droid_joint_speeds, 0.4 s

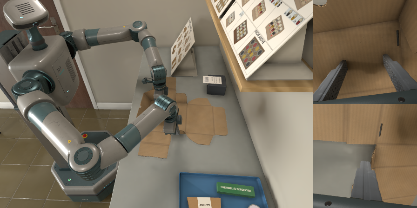R joints 79 46 -76 94 -96 78 -123, 697 -249 67, 21 23 -95, 16 95 27, 0. L joints 96 9 -108 86 -84 73 -113, 617 -31 15, 2 0 -100, 15 99 0, 79. Torso joints 612. Base. Camera 644 -861 845, -5 72 -69, 100 2 -5

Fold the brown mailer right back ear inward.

[0.00, -0.24, -0.03, -0.09, -0.04, 0.01, 0.12, 1.00, 0.00, 0.00, 0.00, 0.00, 0.00, 0.00, 0.00, 0.38, 0.000, 0.000, 0.000, 0.000]
